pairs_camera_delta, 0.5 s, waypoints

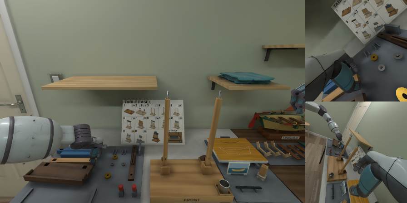R 510 34 440, -17 88 45, -80 -39 45, 54, tips 21 21 153, 34 95 155, 9 96 155. L -310 310 765, -17 92 35, 0 36 -93, 34, tips 22 -31 154, 30 -85 155, 6 -85 155. Base. Head 0 20. Camera 1390, 0 -94 -34

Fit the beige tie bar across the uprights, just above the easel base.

R: position x=+0 y=+1 z=+1 rotation rx=-0.1 ry=+0.0 rz=+0.0 thumb thumb_x=+0 thumb_y=-1 thumb_z=+0 | L: position x=+0 y=+3 z=+0 grip=-12 thumb thumb_x=+0 thumb_y=-7 thumb_z=+0 index index_x=+0 index_y=+6 index_z=+0 middle middle_x=+0 middle_y=+5 middle_z=+0 | base forward=+0 left=+0 turn_left=+0.0 | head pan=-0.1 tilt=+0.0
